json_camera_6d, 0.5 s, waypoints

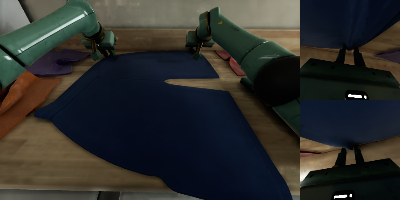R 218 -254 616, 9 -2 100, -99 -6 9, 24. L -181 -204 556, 7 17 98, -99 -6 8, 24. Base. Head 0 40. Camera 1130, 0 -77 -64
{"right": {"position": [0.218, -0.254, 0.616], "rotation": [-0.060, 0.998, 0.021, -0.994, -0.061, 0.086], "gripper": 0.024}, "left": {"position": [-0.181, -0.204, 0.556], "rotation": [-0.077, 0.984, -0.162, -0.995, -0.065, 0.080], "gripper": 0.024}, "base": [0.000, 0.000, 0.000], "head": [0.001, 0.700]}

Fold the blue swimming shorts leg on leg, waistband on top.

{"right": {"position": [0.210, -0.251, 0.621], "rotation": [-0.065, 0.998, 0.009, -0.995, -0.066, 0.081], "gripper": 0.007}, "left": {"position": [-0.173, -0.200, 0.559], "rotation": [-0.080, 0.982, -0.172, -0.994, -0.067, 0.084], "gripper": 0.006}, "base": [0.000, 0.000, 0.000], "head": [0.001, 0.699]}
